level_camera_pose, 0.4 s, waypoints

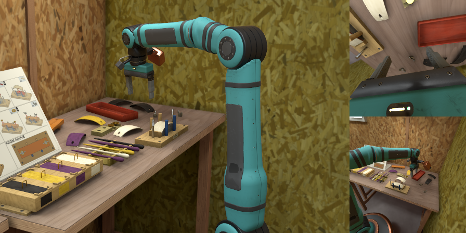R -117 473 2008, 9 99 12, -81 1 58, 94. Camera 590, 1 27 96, 100 -3 0
R471618752509599512419501558094

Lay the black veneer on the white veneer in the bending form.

R453618787531590531429500571094
